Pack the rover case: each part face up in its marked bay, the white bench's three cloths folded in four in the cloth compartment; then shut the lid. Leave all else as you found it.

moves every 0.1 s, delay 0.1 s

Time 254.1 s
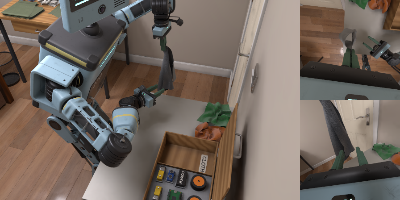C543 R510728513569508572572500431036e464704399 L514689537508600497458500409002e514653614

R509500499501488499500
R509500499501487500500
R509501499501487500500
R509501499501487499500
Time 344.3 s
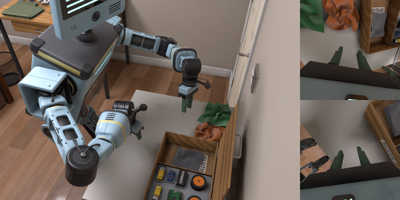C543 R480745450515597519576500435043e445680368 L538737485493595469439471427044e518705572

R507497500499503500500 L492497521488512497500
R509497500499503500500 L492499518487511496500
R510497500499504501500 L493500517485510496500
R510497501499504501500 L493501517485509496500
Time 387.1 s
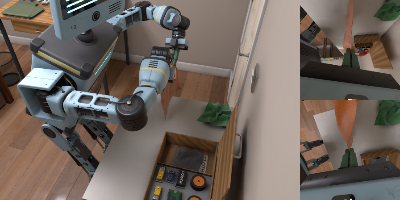C543 R511713493505598517596500472002e482668411 L526711535480572434585479452002e488682630

Le502516496
Le502514496
Le502516495
Le502519494
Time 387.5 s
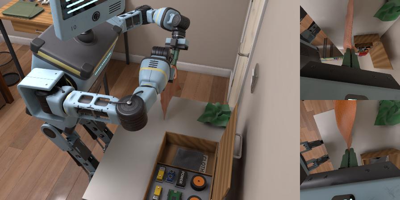C543 R511714493505598517596500471002e482669411 L526711535480572434585479451002e488691628

Le502518494
Le503520492
Le503523490
Le503525488
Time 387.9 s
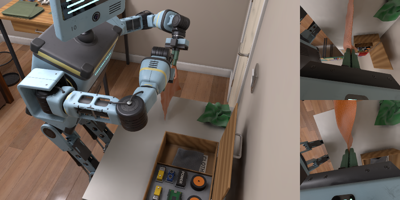C543 R511713493505598517596500471002e482669411 L526711535480572434585479452002e489700625

Le503526486
Le504528483
Le504528480
Le504523482
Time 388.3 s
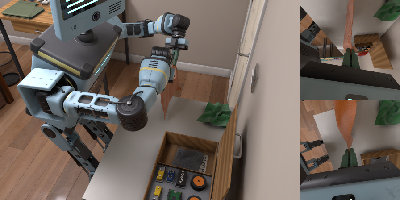C543 R511714493505598517596500472002e482669411 L526711535480572433585479452002e490712618

hold
hold
hold
hold
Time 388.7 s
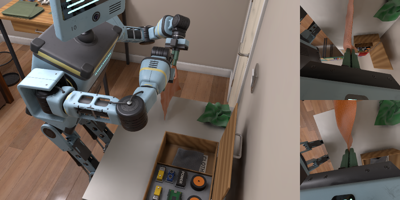C543 R511713493505598517596500471002e482669412 L526711535480572434585479451002e491715615

hold
R499500500499500500500 L499500501498499502500
R498500501 L497500502496499503500
R496499502498500501500 L495500504493499505500
R494499503498500501500 L494499505491499507500
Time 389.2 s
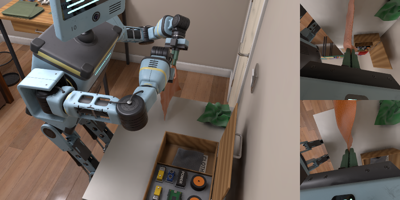C543 R510713493505599516596500471002e482669412 L525711535479570431586479453002e490715616

R493499503497500501500 L493499507489498508500
R493499503497500501500 L492499507488498509500
R493499503497500501500 L492499507488498509500e481516501
R493499503497500501500 L492499506488498509500
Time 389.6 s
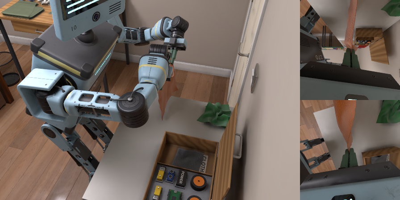C543 R507713495503599511596500471002e483667415 L521710538473553419590483459002e480722619

R493499503497500501500 L493499507488498509500
R493499503497500501500 L493499507488498509500
R493499503497500501500 L492498507489498509500
R493499503497500501500 L492498507489498509500
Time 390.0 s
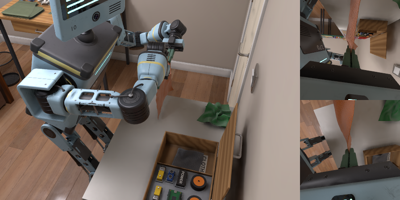C543 R504713496502600507596500471002e484665418 L518710541470533410593489465002e472728619

R493499503497500501500 L493498508488498509500
R493499503497500501500 L494499508488498509500
R493499503 L494499507489498508500
R494499503498500500500 L494498507489499507500
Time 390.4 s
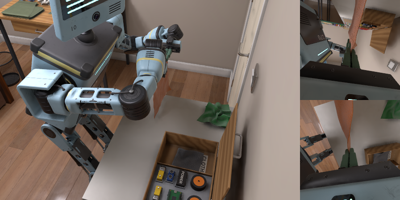C543 R501712497501600503596500471002e484664420 L515709544470515406595495469002e465733617

R496499502498500500500 L496499505492499505500
R497500501498500501500 L497499503495499504500
hold
hold
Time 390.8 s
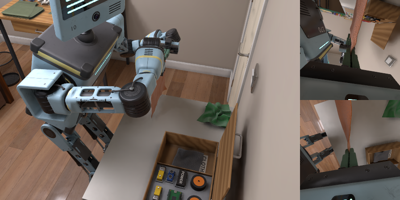C543 R499712498500600500596500471002e485663423 L513708547471500404596500471002e460737615

R500499500 L500500500
hold
hold
hold
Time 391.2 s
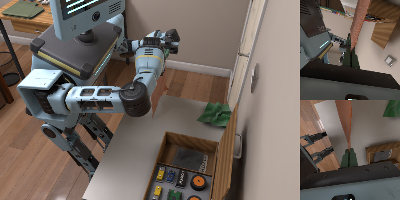C543 R499712498500600499596500471002e485663423 L513708547471500404596500471002e460737615

hold
hold
hold
hold
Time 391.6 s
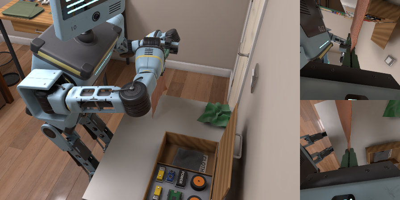C543 R499712498500600499596500471002e485663423 L513708547471500404596500471002e460737615

hold
hold
hold
hold
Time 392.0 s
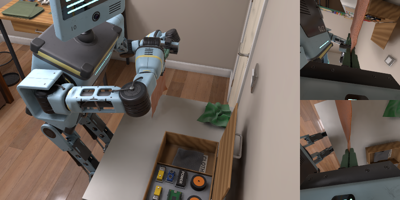C543 R499712498500600499596500471002e485663423 L513708547471500404596500471002e460737615

hold
hold
R501502498 L501503499
R502505497 L502507498500500501500
R505509495501500500500e499502494 L506511497500500503500
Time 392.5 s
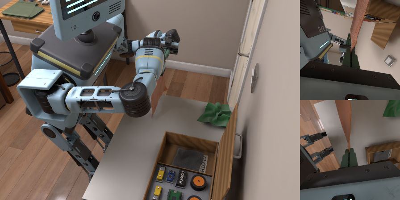C543 R499712498500600499596500471002e485663422 L514709547471500404596500471002e460737615

R508512494 L510513496501500504500
R512513494 L513514495501500504500
R516515495 L516515496502500505500
R517515495500500499500 L517516496502500505500
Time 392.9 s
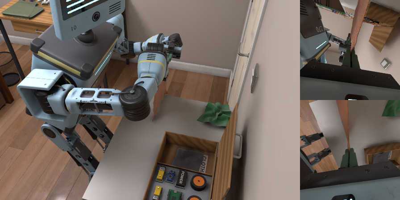C543 R504719495500600500596501471002e485667420 L519716544471500404595507471002e463737613

R516515495 L516515495501499504500
R516515495 L516515495501499503500e511503490
R516515495 L516515496501500503500
R516515495 L516515495501500503500
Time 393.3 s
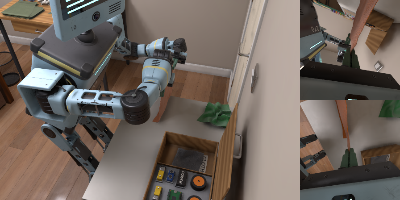C543 R512725493500600500596500471002e485671420 L526723542471499404595513471002e468738609

R516515495 L516515495501500503500
R517514496 L516514495501500502500
R517514495 L517514495501499502500
R517514495 L518513495
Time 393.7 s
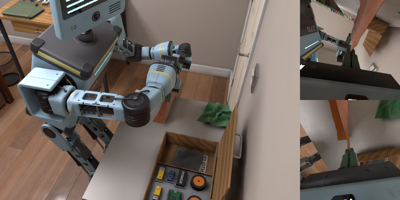C543 R519732491500600501596500471002e485675421 L533729540471499404594517471002e474738605

R517513495 L518513495
R518513495 L518513495
R518513495 L517513495
R518512495 L518512495
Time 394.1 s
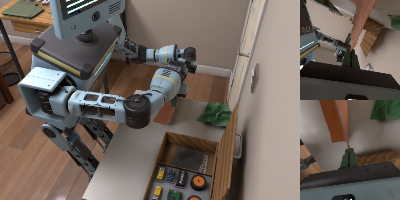C543 R527737488500600501596500471002e486678423 L541735538471499404594517472002e481738600

R518512494e502503507 L518512495
R517512494 L517512495
R516511495 L516511495
R512508497 L512508496
